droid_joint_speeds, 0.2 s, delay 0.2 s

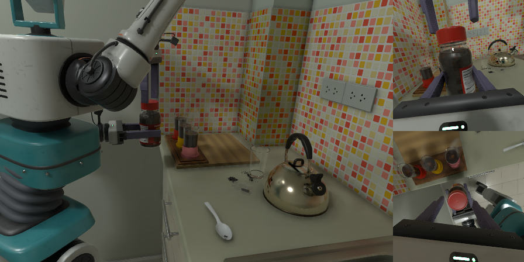R joints 145 17 -127 102 -39 72 129, 389 -75 253, -1 0 -100, -94 -33 1, 88. L joints 24 31 -77 125 131 39 77, 405 -87 129, 72 -69 0, -69 -72 0, 74. Torso joints 388. Base. Camera -332 -654 437, 84 45 -32, 48 -87 5

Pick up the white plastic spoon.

[-0.08, 0.33, 0.10, 0.15, -0.15, 0.46, -0.89, 0.31, 0.00, 0.00, 0.00, 0.00, 0.00, 0.00, 0.00, 0.50, 0.000, 0.000, 0.000, 0.00]
